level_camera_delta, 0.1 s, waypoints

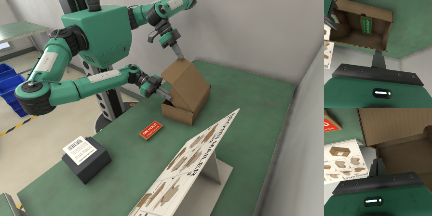R 2 436 571, 81 34 -48, 52 -4 85, 3. L 67 329 745, 50 81 -30, 50 1 87, 0. Base. Camera 1339, -5 66 75, 100 7 0

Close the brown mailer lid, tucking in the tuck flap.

R502499498500500500502 L497527502499500500501 B500500500
